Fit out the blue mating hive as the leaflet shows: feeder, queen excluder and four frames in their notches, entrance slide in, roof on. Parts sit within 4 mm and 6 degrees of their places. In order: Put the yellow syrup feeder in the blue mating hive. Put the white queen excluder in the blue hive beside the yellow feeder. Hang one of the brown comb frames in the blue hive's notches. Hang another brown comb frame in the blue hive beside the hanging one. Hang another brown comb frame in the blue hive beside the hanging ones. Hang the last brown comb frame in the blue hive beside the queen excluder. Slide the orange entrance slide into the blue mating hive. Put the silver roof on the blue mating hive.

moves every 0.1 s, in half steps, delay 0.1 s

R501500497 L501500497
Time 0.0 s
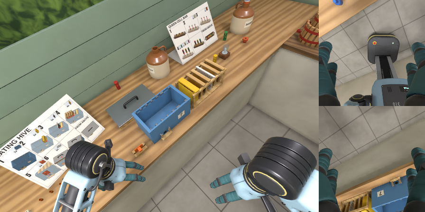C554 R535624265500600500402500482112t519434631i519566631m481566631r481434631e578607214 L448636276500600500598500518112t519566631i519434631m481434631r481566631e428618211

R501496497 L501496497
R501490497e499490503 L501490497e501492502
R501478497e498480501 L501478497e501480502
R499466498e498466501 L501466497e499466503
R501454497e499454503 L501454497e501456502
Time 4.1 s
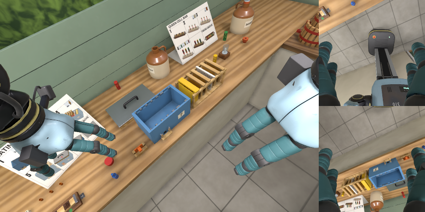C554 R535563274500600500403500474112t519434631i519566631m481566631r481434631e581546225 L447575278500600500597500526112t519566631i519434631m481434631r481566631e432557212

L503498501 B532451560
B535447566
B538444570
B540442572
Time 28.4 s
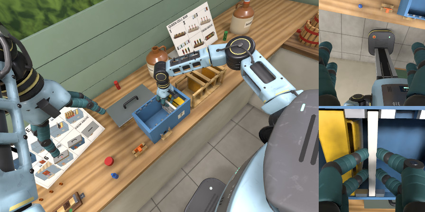C554 R485673378500600500425500434006t519490630i519512631m481512631r481489630e559598367 L438575294500600500565500576112t519566631i519434631m481434631r481566631e463557231

R497496495500502500500t500497500i500503500m500503500r500497500
R497490495t500495500i500505500m500505500r500495500
R499478496t500491500i500509500m500510500r500491500
R502452499500500500500t500490500i500507500m500508500r500491500
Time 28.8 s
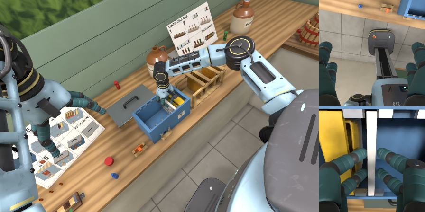C554 R484672377500600499424500435015t519485631i519516631m481515631r481484631e558598367 L438575294500600500565500576112t519566631i519434631m481434631r481566631e463557231

R512430507t500494500m500505500r500494500e513474498
R538426530r500498500e535470503
R568436553t500501500e559476510
R592458576500502500500e576490515
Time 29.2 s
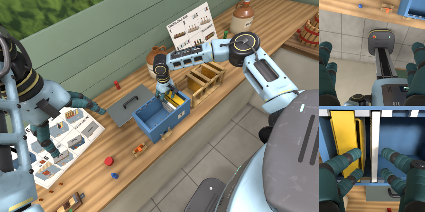C554 R487663380500600500424500435028t519478631i519522631m481522631r481478631e561595367 L438575294500600500565500576112t519566631i519434631m481434631r481566631e463557231

R607476588e584500515
R612488592e584508512
R615494592e578512509
R613496593502502499500e573514505
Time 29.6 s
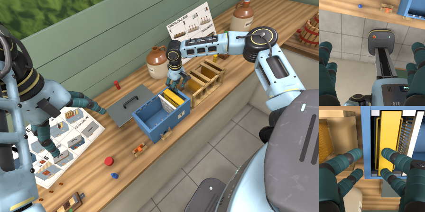C554 R503659393499600499424499435027t519479631i519522631m481522631r481478631e574594369 L438575294500600500565500576112t519566631i519434631m481434631r481566631e463557231

R613498593e566516502
R607502588e555514500
R598508577502502499500
R574522559
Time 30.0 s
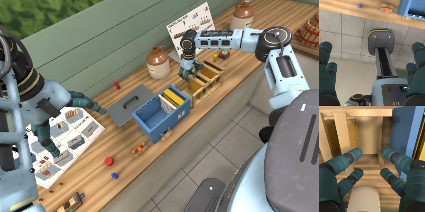C554 R520659408499600499423499436027t519479631i519522631m481522631r481478631e586596370 L438575294500600500565500576112t519566631i519434631m481434631r481566631e463557231

R552534540
R529542522
R517540511
R508528502
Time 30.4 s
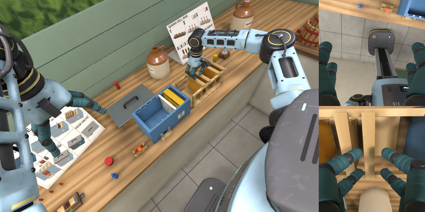C554 R528664414499600500423499436027t519479631i519522631m481522631r481478631e590599369 L438575294500600500565500576112t519566631i519434631m481434631r481566631e463557231

hold
hold
R501500497
hold
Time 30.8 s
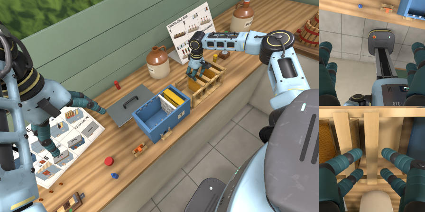C554 R529667415500600500423500436027t519479631i519522631m481522631r481478631e590600370 L438575294500600500565500576112t519566631i519434631m481434631r481566631e463557231

hold
hold
R501506497
R501514497
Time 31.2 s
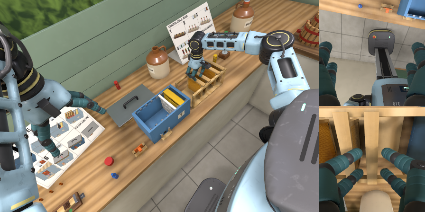C554 R528667415500600500423500436027t519479631i519522631m481522631r481478631e590600370 L438575294500600500565500576112t519566631i519434631m481434631r481566631e463557231

R501522497
R499524496
R499526496
R499524496
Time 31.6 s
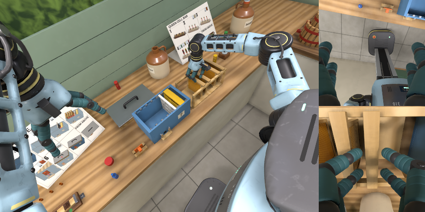C554 R528670415500600500423500436027t519479631i519522631m481522631r481478631e590601370 L438575294500600500565500576112t519566631i519434631m481434631r481566631e463557231

R501516497
hold
hold
hold
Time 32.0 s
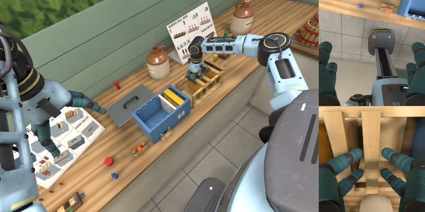C554 R528673415500600500423500436027t519479631i519522631m481522631r481478631e589602370 L438575294500600500565500576112t519566631i519434631m481434631r481566631e463557231

hold
hold
hold
hold
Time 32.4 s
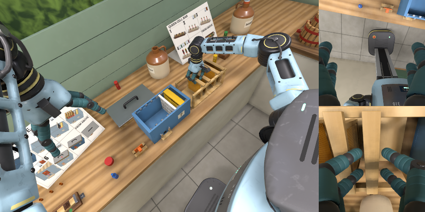C554 R528673415500600500423500436027t519479631i519522631m481522631r481478631e589602370 L438575294500600500565500576112t519566631i519434631m481434631r481566631e463557231

Rt500504500i500495500m500495500r500505500
hold
Rt500504500i500495500m500495500
Rt500504500i500495500m500495500r500505500
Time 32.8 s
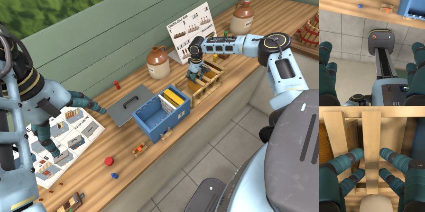C554 R528673415500600500423500436021t519482631i519518631m481518631r481481631e589602370 L438575294500600500565500576112t519566631i519434631m481434631r481566631e463557231

Rt500501500i500498500m500498500r500501500
Rt500505498i500491497m500491497r500509497
Rt500509496i500484493m500484493r500516493
Rt500512495i500480491m500480491r500520491
R501490497r500519492
R499476496
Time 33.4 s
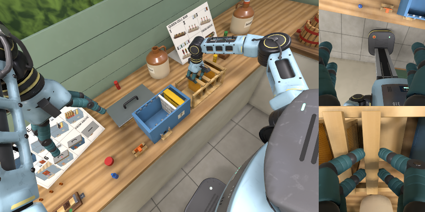C554 R528673415500600500423500436017t519483630i519516631m481516631r481484631e589602370 L438575294500600500565500576112t519566631i519434631m481434631r481566631e463557231

R499450496
R499420496
R501390497e501466494
R502370496e494456494
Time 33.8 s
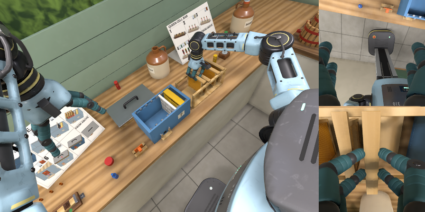C554 R528665415499600500423500436017t519484630i519516631m481516631r481484631e590601370 L438575294500600500565500576112t519566631i519434631m481434631r481566631e463557231

R499356496
R497350492
R481362479
R454386456
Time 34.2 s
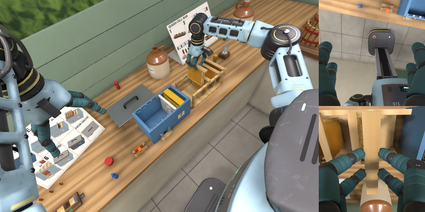C554 R528644415499600500423500436017t519484630i519516631m481516631r481484631e590594369 L438575294500600500565500576112t519566631i519434631m481434631r481566631e463557231

R426420434
R405454416e441466493
R393478405e435470492
R390492400e430474491
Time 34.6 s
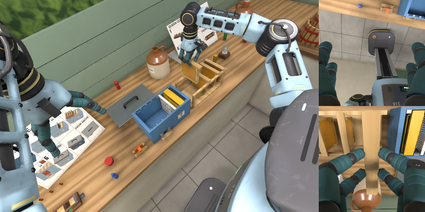C554 R517632406500600500423500436017t519484630i519516631m481516631r481484631e584588368 L438575294500600500565500576112t519566631i519434631m481434631r481566631e463557231

R389496398e424480490
R389498398e417482487
R387498399e411484481
R386500398e405488476
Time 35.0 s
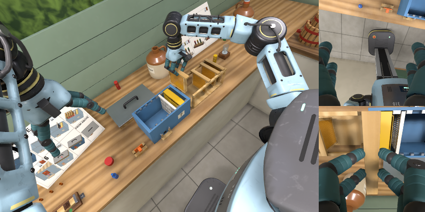C554 R500631391500600501423501436017t519484630i519516631m481516631r481484631e574585366 L438575294500600500565500576112t519566631i519434631m481434631r481566631e463557231

R386500398e401490469
R386500398e398494464
R387500399e395498456
R386500398e391502447
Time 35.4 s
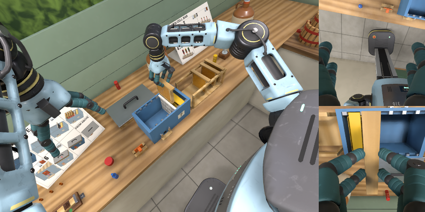C554 R482631376501600500423501436017t519484630i519516631m481516631r481484631e559582362 L438575294500600500565500576112t519566631i519434631m481434631r481566631e463557231

R390502400499498503500e392508441
R392502403e393512431
R406510413
R426522431
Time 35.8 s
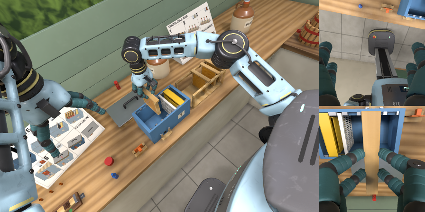C554 R464632361500600500423500436017t519484630i519516631m481516631r481484631e543583353 L438575294500600500565500576112t519566631i519434631m481434631r481566631e463557231

R451532453
R473538473
R487534487
hold
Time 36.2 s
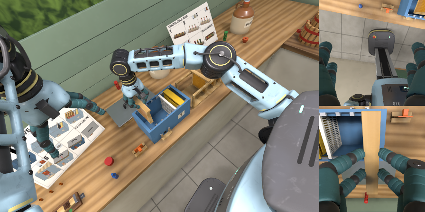C554 R456637353500600500423500436017t519484630i519516631m481516631r481484631e533586347 L438575294500600500565500576112t519566631i519434631m481434631r481566631e463557231

hold
hold
hold
hold
hold
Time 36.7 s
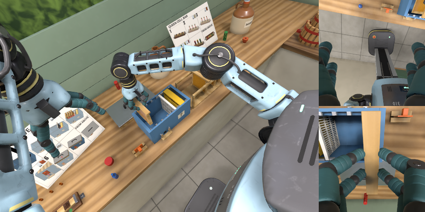C554 R455639353499600500423500436017t519484630i519516631m481516631r481484631e533587347 L438575294500600500565500576112t519566631i519434631m481434631r481566631e463557231

R504500499
R506500501
hold
hold
R504498499
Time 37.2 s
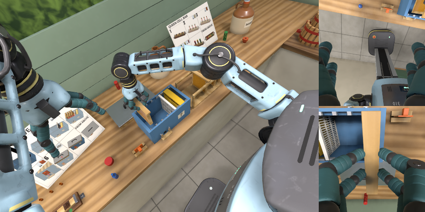C554 R456639353499600500423500436017t519484630i519516631m481516631r481484631e533587347 L438575294500600500565500576112t519566631i519434631m481434631r481566631e463557231

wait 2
R503510498
R503524498
R503546498
R503566498
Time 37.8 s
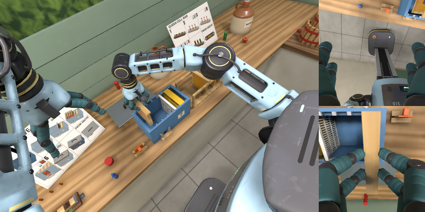C554 R456640353499600500423500436017t519484630i519516631m481516631r481484631e533588347 L438575294500600500565500576112t519566631i519434631m481434631r481566631e463557231

R503588498e495534510
R503602498e492540510
R503602498e490540507
R503592498
